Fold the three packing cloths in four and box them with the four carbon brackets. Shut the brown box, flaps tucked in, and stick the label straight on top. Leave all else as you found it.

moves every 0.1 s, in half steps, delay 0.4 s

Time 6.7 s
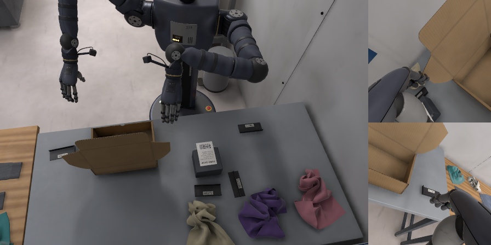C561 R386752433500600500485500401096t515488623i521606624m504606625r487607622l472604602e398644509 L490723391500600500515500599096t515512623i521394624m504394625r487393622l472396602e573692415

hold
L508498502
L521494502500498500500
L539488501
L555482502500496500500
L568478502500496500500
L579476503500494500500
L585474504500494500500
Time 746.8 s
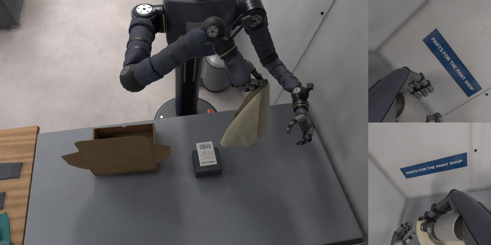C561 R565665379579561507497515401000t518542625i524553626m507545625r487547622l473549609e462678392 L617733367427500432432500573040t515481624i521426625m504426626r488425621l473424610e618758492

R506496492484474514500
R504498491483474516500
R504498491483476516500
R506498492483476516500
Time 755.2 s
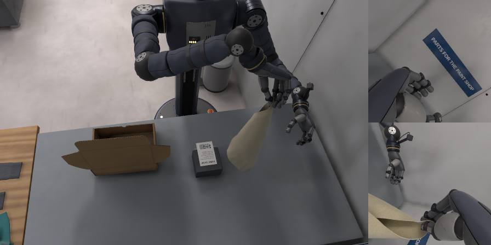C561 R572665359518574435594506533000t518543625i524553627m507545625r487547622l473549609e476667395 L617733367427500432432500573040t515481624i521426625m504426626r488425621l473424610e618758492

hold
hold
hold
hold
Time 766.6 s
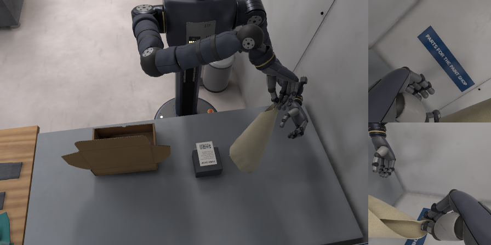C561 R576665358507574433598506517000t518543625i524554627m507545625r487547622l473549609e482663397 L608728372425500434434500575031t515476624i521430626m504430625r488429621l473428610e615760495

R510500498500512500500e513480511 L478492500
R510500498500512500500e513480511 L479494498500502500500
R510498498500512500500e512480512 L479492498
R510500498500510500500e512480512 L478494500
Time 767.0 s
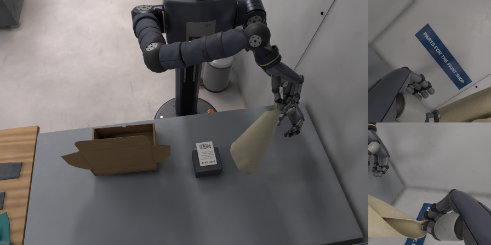C561 R578665357500574433600506507000t518543625i524554627m507545625r487547622l473549609e484659399 L604727373424500434434499576031t515476624i521430626m504430625r488429621l473428610e613761495

R508500497498510499500i495478490e513482511 L479496498
R506498496498510499500 L483494498
R505500498500506500500e508484511 L485496499
R503500499500504500500e505484509 L489498499
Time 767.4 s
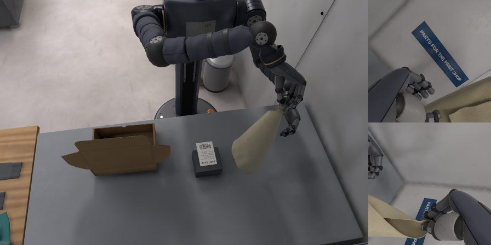C561 R580665356494574433600506498000t518543625i524554627m507545624r487547622l473549609e487655401 L599725373424500435435500576031t515476624i521430626m504430625r488429621l473428610e610762493

R500498500500502500500e502490505 L496498500
hold
hold
hold
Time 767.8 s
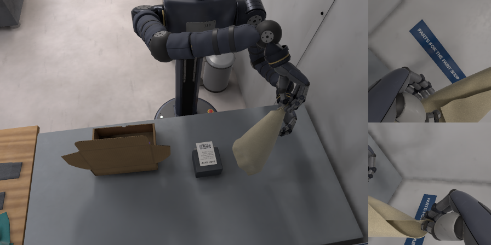C561 R581665356490574433599506492000t518544625i522555627m507545624r487547622l473549609e489652403 L595724372424500435435500576031t515476624i521430626m504430625r488429621l473428610e607764492

hold
R500500500
L500502500
hold
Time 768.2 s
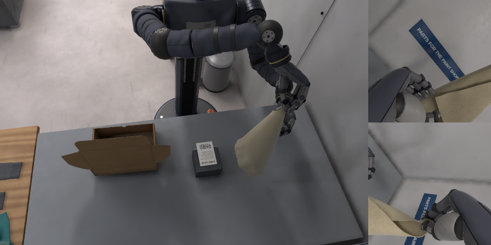C561 R582665356489574433599506491000t518543625i522555627m507544624r487547622l473549609e489651404 L594724372424500435435500576031t515476624i521430626m504430625r488429621l473428610e607764492

hold
hold
hold
hold
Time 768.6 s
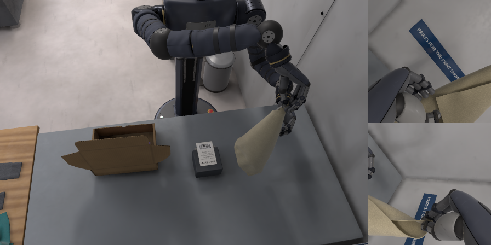C561 R582665356489574433599506491000t518543625i522555627m507544624r487547622l473549609e489651404 L595724372424500435435500576031t515476624i521430626m504430625r488429621l473428610e607764492

hold
hold
hold
hold
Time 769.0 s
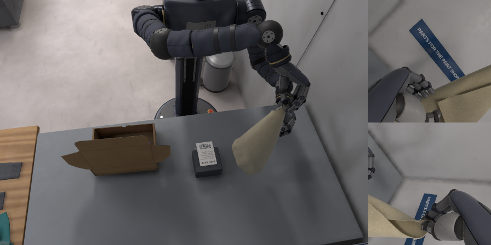C561 R582665356489574433599506491000t518543625i522555627m507544624r487547622l473549609e489651404 L595724372424500435435500576031t515476624i521430626m504430625r488429621l473428610e607764492

hold
hold
hold
hold
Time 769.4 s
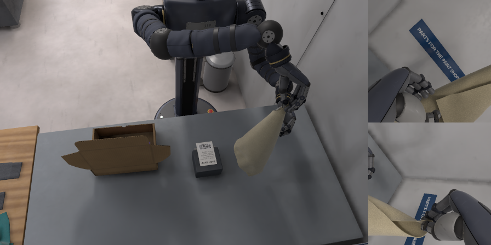C561 R582665356489574433599506491000t518543625i522555627m507544624r487547622l473549609e489651404 L595724372424500435435500576031t515476624i521430626m504430625r488429621l473428610e607764492

hold
hold
hold
hold
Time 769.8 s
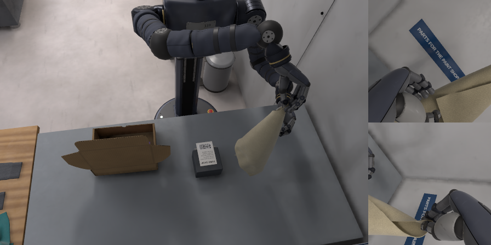C561 R582665356489574433599506491000t518543625i522555627m507544624r487547622l473549609e489651404 L595724372424500435435500576031t515476624i521430626m504430625r488429621l473428610e607764492

hold
hold
hold
hold
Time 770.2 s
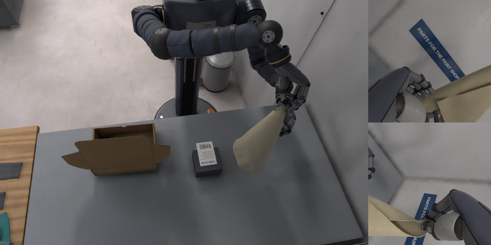C561 R582665356489574433599506491000t518544625i522555627m507544624r487547622l473549609e489651404 L595724372424500435435500576031t515476624i521430626m504430625r488429621l473428610e607764492

hold
hold
hold
hold
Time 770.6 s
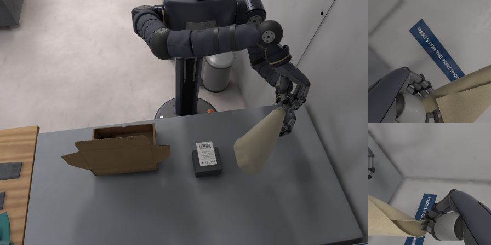C561 R582665356489574433599506491000t518544625i522555627m507544624r487547622l473549609e489651404 L595724372424500435435500576031t515476624i521430626m504430625r488429621l473428610e607764492

hold
hold
hold
hold
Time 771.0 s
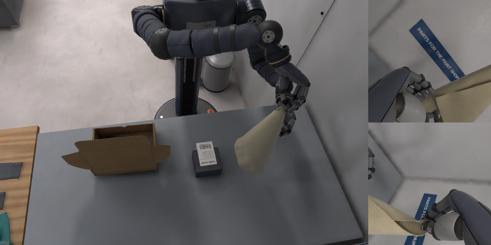C561 R582665356489574433599506491000t518543625i522555627m507544624r487547622l473549609e489651404 L595724372424500435435500576031t515476624i521430626m504430625r488429621l473428610e607764492

hold
hold
hold
hold
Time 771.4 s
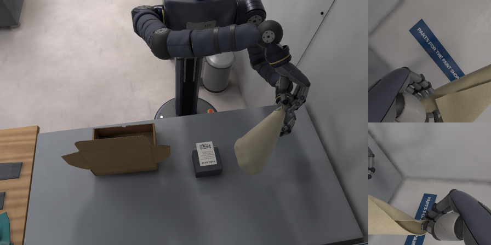C561 R582665356489574433599506491000t518544625i522555627m507544624r487547622l473549609e489651404 L595724372424500435435500576031t515476624i521430626m504430625r488429621l473428610e607764492

hold
hold
hold
hold
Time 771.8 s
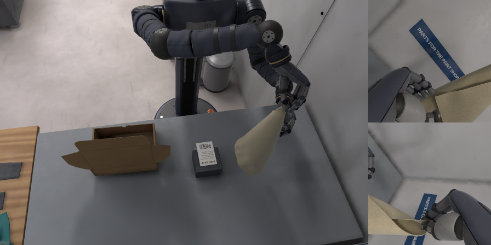C561 R582665356489574433599506491000t519544625i522556627m507544624r487547622l473549609e489651404 L595724372424500435435500576031t515476624i521430626m504430625r488429621l473428610e607764492

hold
hold
hold
hold
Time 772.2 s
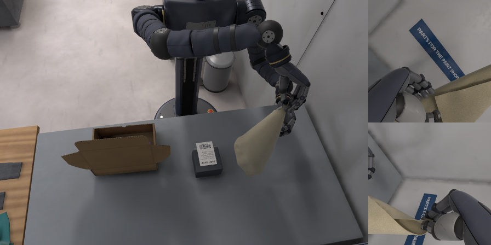C561 R582665356489574433599506491000t519544625i522556627m507544624r487547622l473549609e489651404 L595724372424500435435500576031t515476624i521430626m504430625r488429621l473428610e607764492

hold
hold
hold
hold
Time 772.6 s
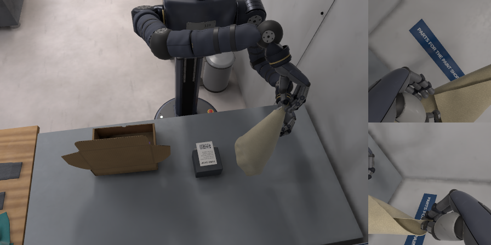C561 R582665356489574433599506491000t519544625i522555627m507544624r487547622l473549609e489651404 L595724372424500435435500576031t515476624i521430626m504430625r488429621l473428610e607764492

hold
hold
hold
hold
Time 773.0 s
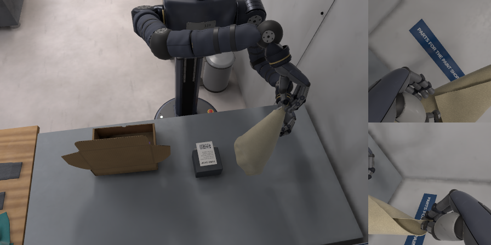C561 R582665356489574433599506491000t519544625i522555627m507544624r487547622l473549609e489651404 L595724372424500435435500576031t515476624i521430626m504430625r488429621l473428610e607764492

hold
hold
hold
hold
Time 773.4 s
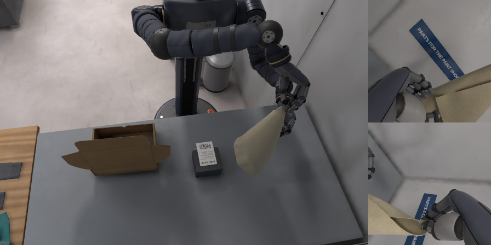C561 R582665356489574433599506491000t519544625i522555627m507544624r487547622l473549609e489651404 L595724372424500435435500576031t515476624i521430626m504430625r488429621l473428610e607764492

hold
hold
hold
hold
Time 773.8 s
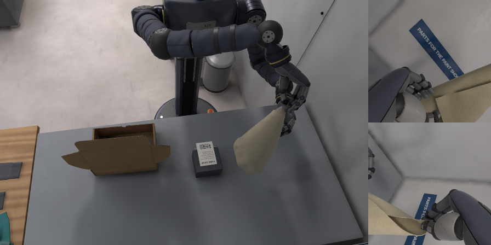C561 R582665356489574433599506491000t519544625i522555627m507544624r487547622l473549609e489651404 L595724372424500435435500576031t515476624i521430626m504430625r488429621l473428610e607764492

hold
hold
hold
hold
